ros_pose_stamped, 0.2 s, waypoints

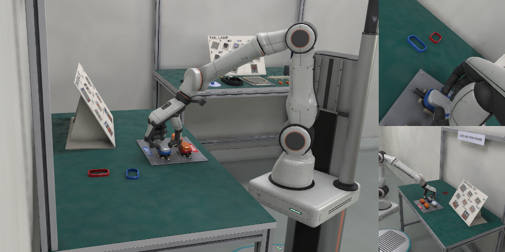R 363 -385 832, -3 0 -100, 90 -43 -3, 16, tips 24 40 155, 24 93 157, 9 61 105, -14 57 94, -30 56 85. Base. Camera 1451 838 1459, -67 -67 -31, -72 70 4
pose: {position: {x: 0.3627, y: -0.3851, z: 0.8319}, orientation: {x: -0.845, y: -0.534, z: 0.012, w: 0.008}}
gripper: {position: 0.0159}
thumb: {thumb_x: 0.0239, thumb_y: 0.0402, thumb_z: 0.1546}
index: {index_x: 0.0242, index_y: 0.0932, index_z: 0.1567}
middle: {middle_x: 0.0092, middle_y: 0.0614, middle_z: 0.1053}
ring: {ring_x: -0.0138, ring_y: 0.0572, ring_z: 0.0938}
little: {little_x: -0.0299, little_y: 0.0558, little_z: 0.0847}
base: {forward: 0.0000, left: 0.0000, turn_left: 0.000}

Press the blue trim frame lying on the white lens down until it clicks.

pose: {position: {x: 0.3624, y: -0.3848, z: 0.8318}, orientation: {x: -0.845, y: -0.534, z: 0.012, w: 0.008}}
gripper: {position: 0.0133}
thumb: {thumb_x: 0.0242, thumb_y: 0.0420, thumb_z: 0.1542}
index: {index_x: 0.0243, index_y: 0.0912, index_z: 0.1559}
middle: {middle_x: 0.0092, middle_y: 0.0615, middle_z: 0.1046}
ring: {ring_x: -0.0139, ring_y: 0.0572, ring_z: 0.0930}
little: {little_x: -0.0304, little_y: 0.0558, little_z: 0.0841}
base: {forward: 0.0000, left: 0.0001, turn_left: 0.000}
